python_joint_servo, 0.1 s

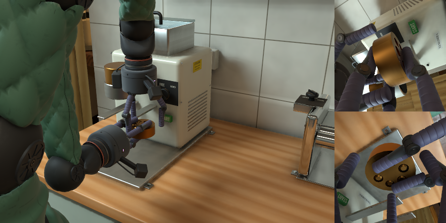R joints -18 26 20 99 -28 44 -50, 486 -45 183, 1 0 -100, -100 -1 -1, 85. L joints -35 34 65 93 36 -99 77, 482 -44 176, 100 0 -1, -1 -1 -100, 36. Torso joints 341. Camera -136 -524 538, 78 50 -38, 54 -84 -1
right.servo_j([-0.319, 0.460, 0.352, 1.721, -0.488, 0.775, -0.880])
right.gripper.move(0.085)
left.servo_j([-0.619, 0.591, 1.134, 1.617, 0.632, -1.732, 1.346])
left.gripper.move(0.036)
torso.move(0.341)

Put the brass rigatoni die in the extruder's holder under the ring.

right.servo_j([-0.339, 0.387, 0.305, 1.734, -0.438, 0.877, -0.931])
left.servo_j([-0.621, 0.591, 1.135, 1.617, 0.632, -1.735, 1.346])
left.gripper.move(0.011)
